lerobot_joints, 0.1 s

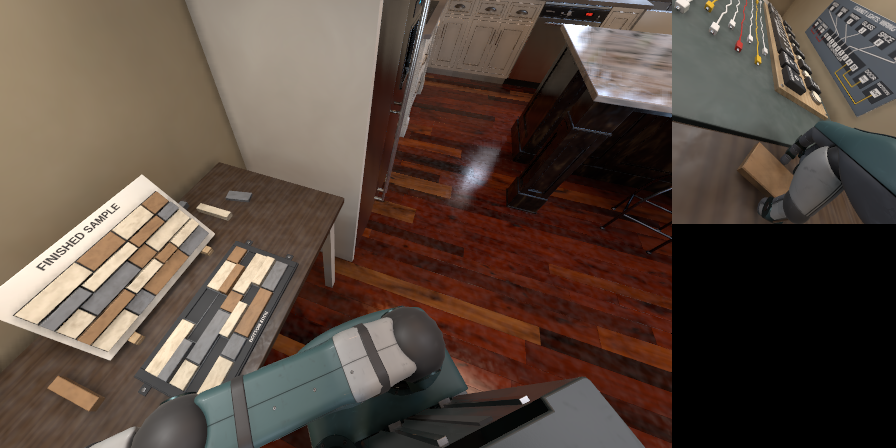R joints -93 73 44 25 -11, 17 781 837, 12 2 -99, -20 98 0, 33, tips 15 13 124, 15 80 126, 6 43 75. Torso joints 629. Base. Camera 10 149 1573, 57 -20 -80, -33 -94 0
{"j1.pos": -92.5, "j2.pos": 73.2, "j3.pos": 43.9, "j4.pos": 25.3, "j5.pos": -11.1, "grip.pos": 35, "thumb_x.pos": 15.1, "thumb_y.pos": 13.3, "thumb_z.pos": 124.4, "index_x.pos": 15.1, "index_y.pos": 79.6, "index_z.pos": 125.7, "middle_x.pos": 6.2, "middle_y.pos": 43.4, "middle_z.pos": 74.5, "t1.pos": 629.1, "forward.pos": 0.0, "left.pos": 0.0, "turn_left.pos": 0.0}

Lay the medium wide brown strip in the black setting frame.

{"j1.pos": -92.7, "j2.pos": 72.9, "j3.pos": 44.7, "j4.pos": 24.3, "j5.pos": -13.8, "grip.pos": 34, "thumb_x.pos": 15.0, "thumb_y.pos": 13.6, "thumb_z.pos": 124.4, "index_x.pos": 15.1, "index_y.pos": 79.5, "index_z.pos": 125.7, "middle_x.pos": 5.5, "middle_y.pos": 43.4, "middle_z.pos": 74.1, "t1.pos": 629.1, "forward.pos": -0.1, "left.pos": 0.0, "turn_left.pos": 0.0}
